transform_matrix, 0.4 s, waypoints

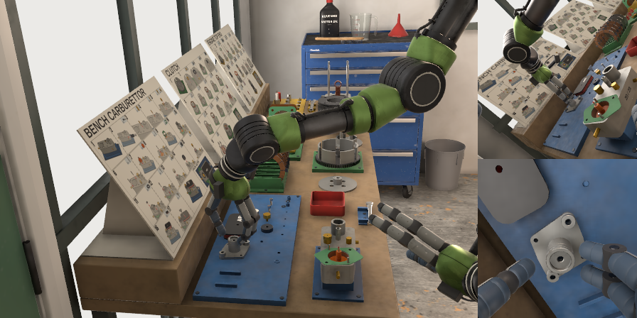R 660 -109 48, 0 0 -100, -83 55 0, 38, tips 0 -28 145, 12 27 146, -12 27 147. L 380 136 163, 56 -83 6, -51 -40 -76, 126, tips 0 75 145, 12 -74 147, -12 -74 147. Base. Camera 622 869 608, 1 -93 -37, -100 1 -6
right matrix: -0.551 -0.835 0.000 0.660 -0.835 0.551 0.004 -0.109 -0.003 0.002 -1.000 0.048; gripper: 0.038; thumb: 0.000 -0.028 0.145; index: 0.012 0.027 0.146; middle: -0.012 0.027 0.147
left matrix: -0.656 -0.508 0.558 0.380 -0.396 -0.397 -0.828 0.136 0.642 -0.764 0.059 0.163; gripper: 0.126; thumb: 0.000 0.075 0.145; index: 0.012 -0.074 0.147; middle: -0.012 -0.074 0.147
base: 0.000 0.000 0.000

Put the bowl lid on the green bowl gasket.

right matrix: -0.550 -0.835 0.001 0.660 -0.835 0.550 0.004 -0.109 -0.003 0.001 -1.000 0.035; index: 0.012 0.027 0.147
left matrix: -0.656 -0.509 0.558 0.380 -0.396 -0.396 -0.828 0.136 0.643 -0.764 0.058 0.163
